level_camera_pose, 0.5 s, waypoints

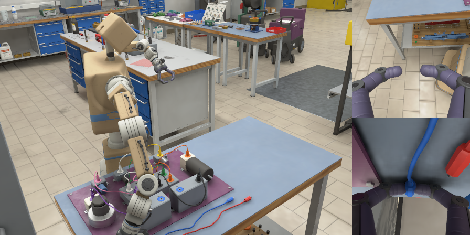R -247 912 735, -41 87 -29, 58 0 -81, 9, tips 0 -15 129, 0 11 129. L -70 700 1942, 52 68 -51, -76 11 -64, 26, tips 0 22 130, 0 -21 131. Base. Camera 906, -2 44 90, 100 4 0
R438728434459587471558500419009t500500500i500500500 L483675735552568449424511436026t500500500i500500500 B500500500

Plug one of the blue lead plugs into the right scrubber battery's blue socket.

R452713436479595475553490416000t500510494i500482489 L483675735552568449423511437026
